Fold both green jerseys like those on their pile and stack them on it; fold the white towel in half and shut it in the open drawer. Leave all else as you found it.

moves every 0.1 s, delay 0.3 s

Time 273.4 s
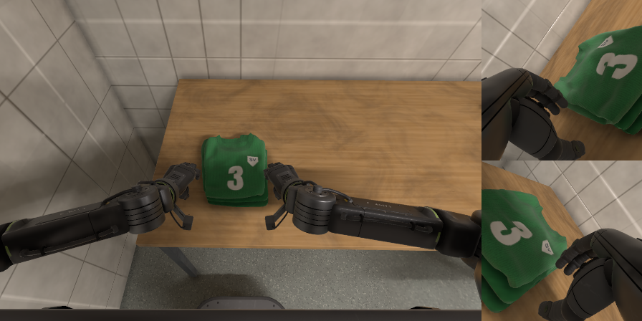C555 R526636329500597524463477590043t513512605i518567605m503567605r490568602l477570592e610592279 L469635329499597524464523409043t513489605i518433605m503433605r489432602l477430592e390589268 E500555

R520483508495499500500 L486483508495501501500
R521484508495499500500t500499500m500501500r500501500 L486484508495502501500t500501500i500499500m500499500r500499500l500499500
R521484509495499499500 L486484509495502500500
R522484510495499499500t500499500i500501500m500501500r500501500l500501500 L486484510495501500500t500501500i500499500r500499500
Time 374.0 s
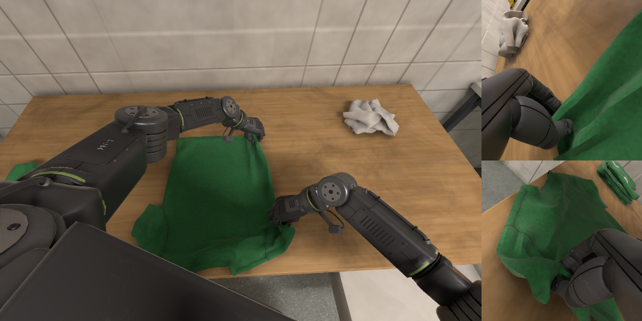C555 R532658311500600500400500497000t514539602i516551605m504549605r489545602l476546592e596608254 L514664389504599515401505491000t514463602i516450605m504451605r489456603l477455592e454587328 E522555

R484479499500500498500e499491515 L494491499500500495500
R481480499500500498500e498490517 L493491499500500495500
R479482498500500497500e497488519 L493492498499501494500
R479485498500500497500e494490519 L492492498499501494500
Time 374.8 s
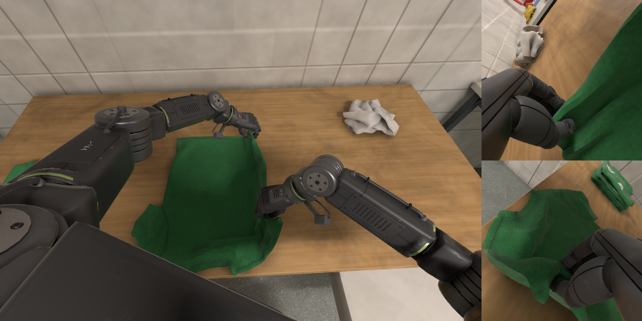C555 R520645311506600500400506497000t514539602i516551605m504549605r489545602l476546592e596600264 L511659389516598513402517492000t514463602i517450605m504451605r489456603l477455592e446587327 E522555

R475494498501500497500 L490497498499500495500
R475496498500500497500 L490497498499500495500
R475498498500500498500 L491498498500500495500
R475501498500500498500e481496514 L491500498500501495500
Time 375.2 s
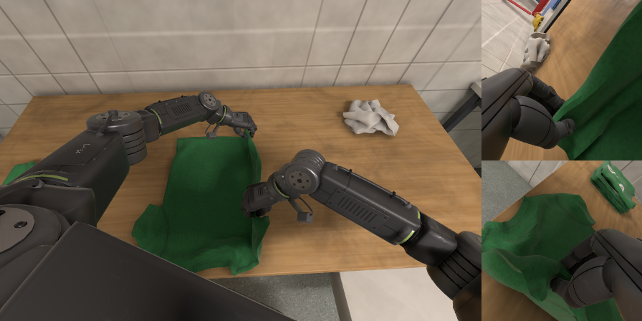C555 R512643310509600501400509497000t514539602i516551605m504549605r489545602l476546592e591598271 L507657389523596513403524493000t514463602i517450605m504451605r489456603l477455592e443588326 E522555

R475505497501500498500e482493516 L492500498499501496500
R476507498501500498500e481494515 L492501498499500496500
R477510498501500498500 L493502498499500496500
R477512498500500498500 L492502499500500496500
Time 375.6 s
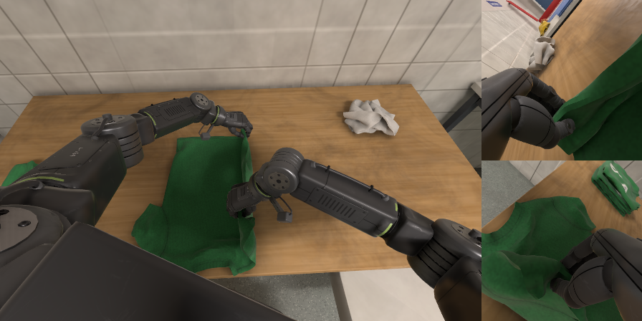C555 R503643310512599501401512497000t514539602i516551605m504549605r489545602l476546592e585597276 L504657389529595512405530493000t514463602i517450605m504450605r489456603l477455592e442590324 E522555

R478513498 L493502498500500497500
R480514498501500499500 L493502498500500497500
R482515498501500499500 L494503498500501497500
R484516498 L495503498
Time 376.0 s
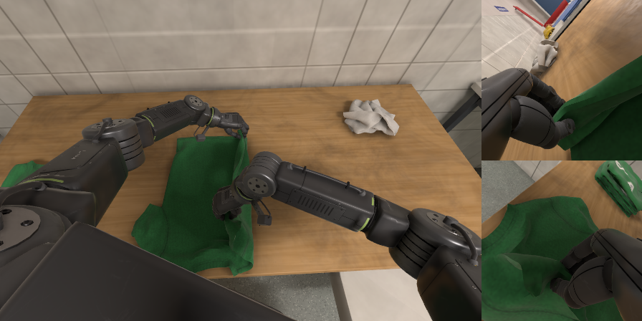C555 R495647310515599501401515497000t514539602i516551605m504549605r489545602l476546592e577597279 L502658389533594511406534493000t514463602i517450605m504450605r489456603l477455592e442591323 E522555

R485517498500500499500 L495504498500500498500
R486519498500500499500e480510497 L496505498500500498500
R488520498e481511495 L496506497500500497500
R489519498501500499500 L497505497
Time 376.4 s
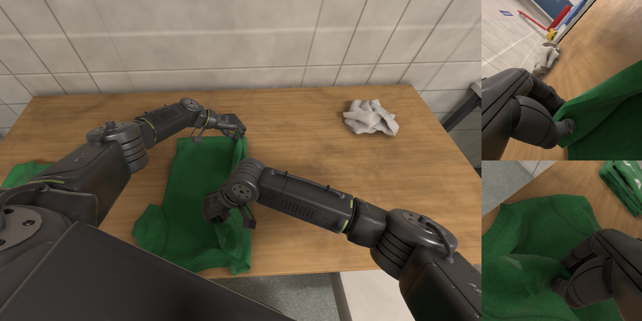C555 R490652310516599501401516497000t514539602i516551605m504549605r489545602l476546592e572599279 L500659389536593511407537494000t514463602i517450605m504450605r489456603l477455592e443593323 E522555

R492515498 L497504497
R495512499 L499502498501500499500
R498507499 L499501498
hold
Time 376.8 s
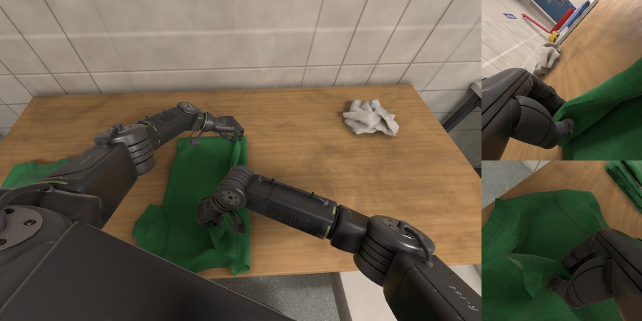C555 R485660309518598501402518497000t514539602i516551605m504549605r489545602l476546592e565603278 L499662389539591511408540494000t514463602i517450605m504450605r489456603l477455592e447594323 E522555

hold
hold
hold
hold
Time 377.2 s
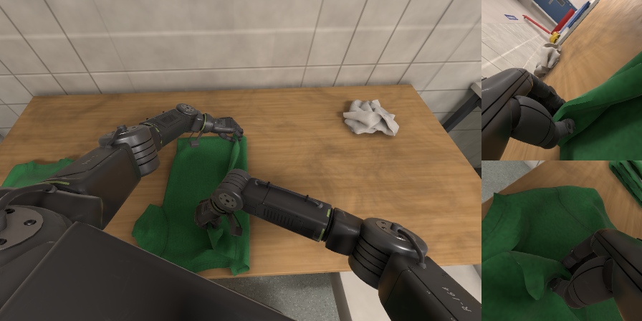C555 R484662309518598501402518497000t514539602i516551605m504549605r489545602l476546592e564603277 L498663389540591511409540494000t514463602i517450605m504450605r489456603l477455592e448595322 E522555

hold
L501498497
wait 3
R501499499500500501500 L502498498500500502500
R502500499500500502500 L503498498500500504500
R503500498500500503500 L505498499500499506500
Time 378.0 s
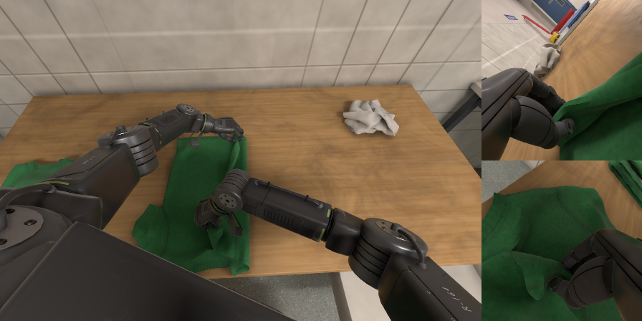C555 R484662310518598501402518497000t514539602i516551605m504549605r489545602l476546592e564603277 L498663389540591511409540494000t514463602i517450605m504450605r489456603l477455592e448595322 E522555

R503500498500500505500 L506498498500499508500
R504500498500500505500 L507498498500499510500
R504501499500500506500 L507498498500499510500e497496502
R504501499499500505500 L506499498500499510500
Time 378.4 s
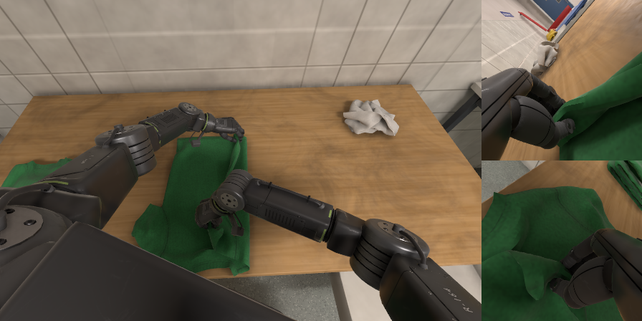C555 R485662309515599501401515497000t514539602i516551605m504549605r489545602l476546592e565604276 L499663389535593511407536494000t514463602i517450605m504450605r489456603l477455592e446594323 E522555

R503501499499500505500t503521488 L505499498500499509500t500492497
R502500499500501504500t502519490i500483494 L504499499500499508500
R501500499500500504500t502518490i500484494m500494497 L503498498500499508500t500493498
R501500498500500503500t501512494i501487495m500495498r500501500l500501500 L502499498500499507500t499496499i500506498m500503499r500499500l499499500
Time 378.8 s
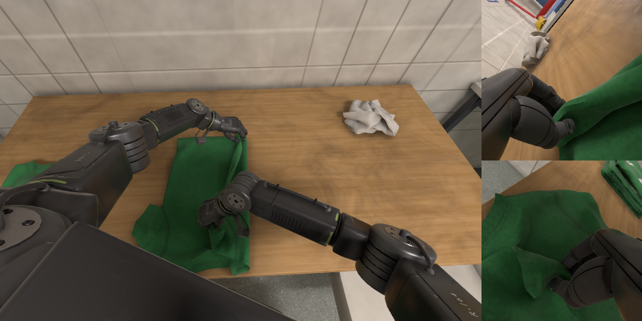C555 R485662309509600501400509496000t514539602i516551605m504549605r489545602l476546592e568605275 L501663389523597511403524492000t514463602i517450605m504451605r489456603l477455592e444592323 E522555

Rt500499500i502495498m499500500r500505500l500505500 L501498498500499507500t499504501i500501499m500500499r500494500l500495500
R500500498500500502500t499489503i502501500m499503501r500507500l500506500 L500499499500499506500t499509502i500498500m500497500r500491500l499493500
R499500499500500502500t499489503 L499499498500500506500t498509502m500498500r501493499l500494500
R498500499500500502500t499485502i500506500m500507500r500507500l500506500 L499498498500500505500t499511501i500494500m500495500r500493500l500494500
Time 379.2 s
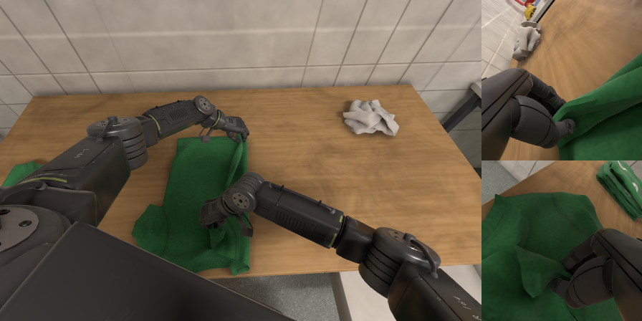C555 R486662309505600500400505497000t513538602i516551606m504549605r489545602l476546592e569606274 L502663389515598511402516491001t514464603i517450605m504451605r489456603l477455592e444590324 E522555

R497499499t500494501i500502500m500502500r500503500l500503500 L498498498500500505500t499505500i500497500m500498500r500497500
R497499499500500501500t500493500i500506500m500506500r500506500l501506500 L498499498500499505500t500506500i500494500m500494500r500494500l500493500
R496499498500500501500t500499500i500502500m500502500r500502500l500503500 L497499498500499505500t500501500i500498500m500498500r500498500l500496500
R496500498t500495500i500506500m500506500r500507500l500507500 L496499498500500504500t500506500i500494500m500494500r500494500l500493500
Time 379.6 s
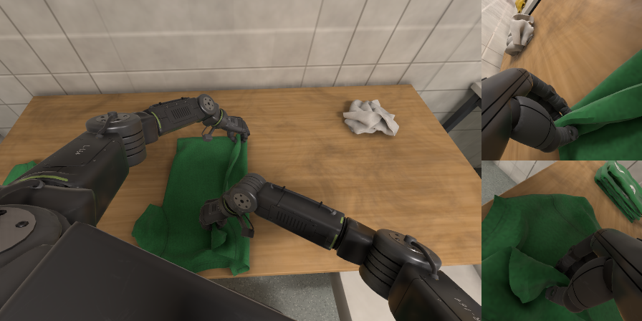C555 R485663309502600500400502497015t513525605i518553605m503553605r489553602l476554592e568607273 L501663389507599511401508491015t512475605i518447605m503447605r489447602l477447592e443588326 E522555

R495499498500500501500t500499500i500501500m500501500r500502500l500503500 L495499498500500503500t500502500i500498500m500498500r500498500l500498500
R495499499t500494500i500506500m500506500r500506500l500506499 L495499498499500503500t500506500i500494500m500494500r500494500l500494500
R495499499500500501500t500499500i500501500m500501500r500501500l500501499 L495498498t500502500i500498500m500498500r500498500l500498500
R496500499t500495500i500505500m500505500r500505500l500505500 L496498498t500505500i500495500m500495500r500495500l500495500
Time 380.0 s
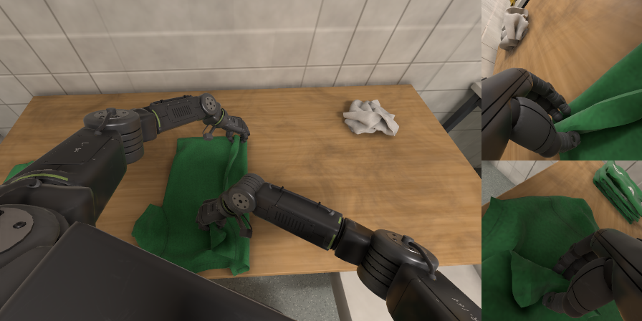C555 R483663309501600500400501497024t513521605i518558605m503558605r489558602l477560592e567607273 L499663388502599511401503490024t512479604i518442605m503442605r489442602l477440592e443587326 E522555

R497500498 L497499498i500497500
L498499498
hold
R500499499
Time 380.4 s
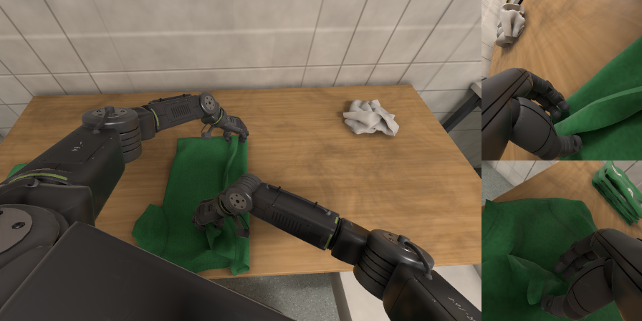C555 R482663309500600500400500497031t512517605i518561605m503561605r489562602l477564592e566607273 L498663388500600510401501490032t512483604i518438605m503438605r489437602l477436592e442586326 E522555

hold
hold
hold
hold
R493500498 L495499498
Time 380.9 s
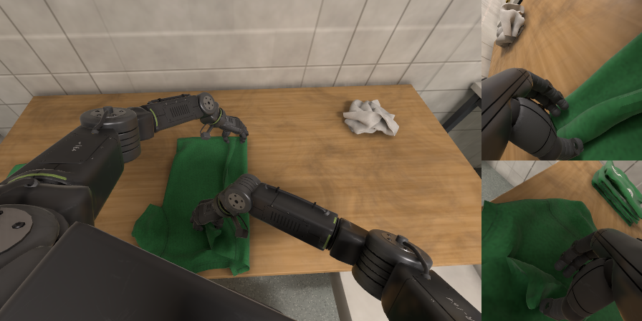C555 R481663309500600500400500497035t512515605i518563605m503563605r489564602l477566592e566607273 L497663388500600510401501490036t512485604i518436605m503436605r489436602l477434592e442586326 E522555

R483500497 L489499498
R472500496 L481499497501500501500
R465500496501500500500 L476499497
R463500495 L472499496
R465499495 L470499496
R474498495 L471498495
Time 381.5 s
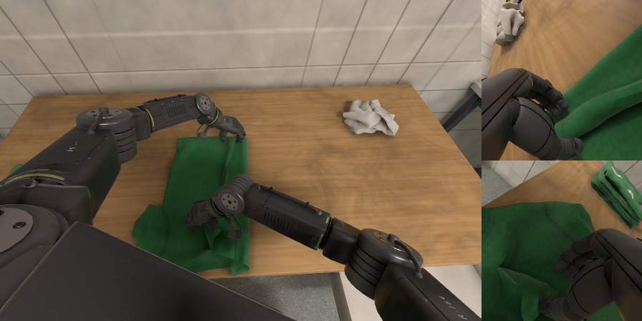C555 R475663309500600499400500497035t512515605i518563605m503563605r489564602l477566592e558607274 L493664388499599510401500490036t512485604i518436605m503436605r489436602l477434592e437586325 E522555

R484495494 L473496495500499500500
R494485492501501501500 L476487492500498500500e474488495
R500473490501502501500 L478477490500496500500e467481493
R504465491500503500500 L481470487500495499500e464476492
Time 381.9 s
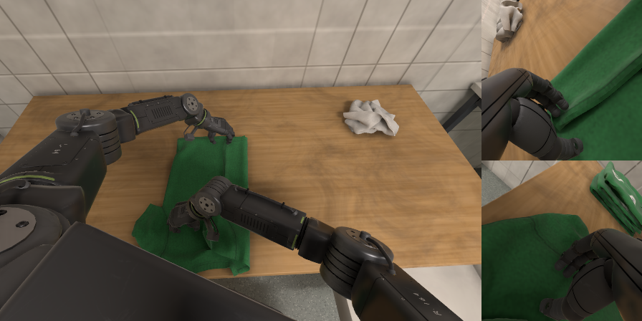C555 R464663307500600500400500497035t512515605i518563605m503563605r489564602l477566592e550607274 L483664387499599511401500490036t512485604i518436605m503436605r489436602l477434592e430585323 E522555

R506464493500504500500m500501500 L484468485500494499500
R509470496500504500500 L487471484499494499500
R513477498500504500500t500499500i500501500l500501500 L489475484499494499500t500501500i500499500m500499500l500499500
R518482500500505500500 L491478485499495499500
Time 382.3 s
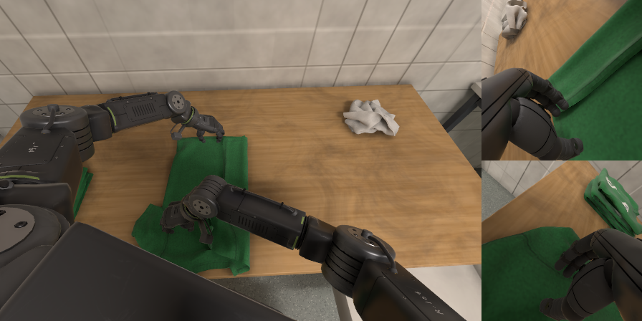C555 R463654305500600501400500499035t512515605i518563605m503563605r489564602l477566592e554606276 L475656384499599511401500485036t512485604i518436605m503436605r489436602l477434592e418577320 E522555

R523483502500506500500t500499500r500501500 L492480485499495499500r500499500
R529485503499507500500 L493480485499495499500
R534486503499507500500t500499500i500501500m500501500 L493481484499495500500t501501500l500499500
R537487504500508500500 L494482484499495500500
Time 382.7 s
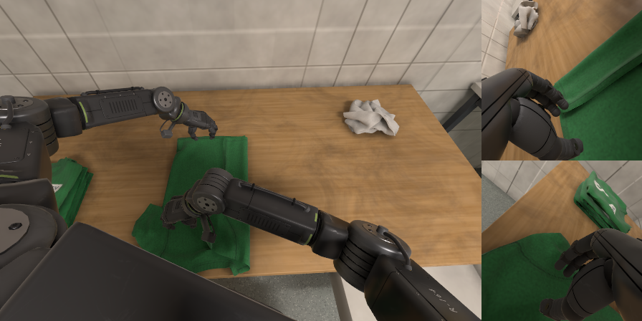C555 R468646305500600501400500505037t512515605i518564605m503564605r489564602l477567592e561605276 L471647379499599511402501478038t512485604i518435605m503435605r489436602l477433592e409571316 E522555

R540488505500508500500t500499500r500501500l500501500e535494495 L494482484499495499500i500499500m500499500r500499500
R542489506500508500500 L495483484499495499500t500501500
R544490506500509500500t500499500i500501500m500501500 L495484484499494499500l500499500
R545491506500509500500 L495486485499494500500i500499500
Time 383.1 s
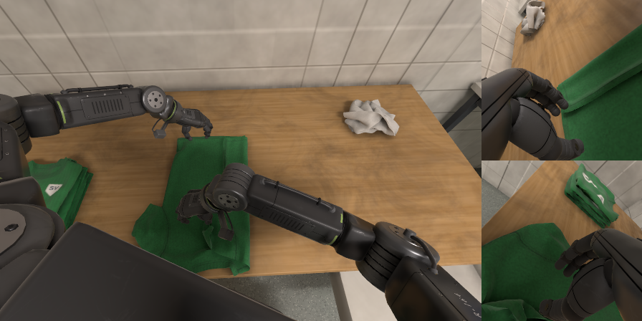C555 R478642306500600501401500513038t512514605i518565605m503565605r489565602l477567592e569604275 L469642374499599510404501473038t513486604i518435605m503435605r489435602l477433592e405568313 E522555

R545492506499509500500t500499500r501501500l500501500 L495487485499495500500t500501500m500499500r500499500
R544493506499509499500 L496489485499495499500
R542493507500509499500t500499500i500501500m500501500 L496490486499496499500t500501500i500499500r500499500l500499500
R540493507500509500500r500501500 L496491487499496499500t500501500
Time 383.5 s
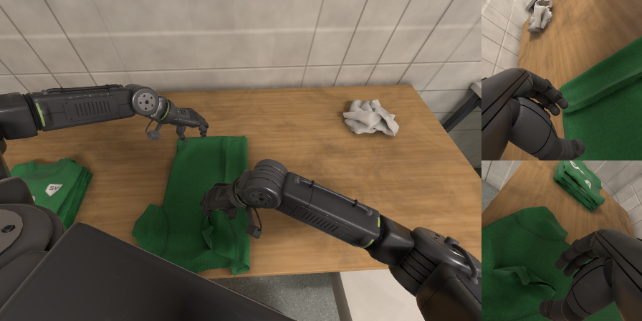C555 R495638309499600501403499525040t512513605i518566605m503566605r489566602l477568592e585602271 L467636369499600509406502465040t513487604i518434605m503434605r489434602l477432592e398563308 E522555

R538493507500509500500t500499500l500501500 L497492488499496500500t500501500m500499500r500499500
R537494507500509500500 L497493489499495500500
R536494507500508500500t500499500i500501500m500501500r500501500 L497493490498496500500t500501500i500499500l500499500
R536495508500508500500 L496493490498496499500
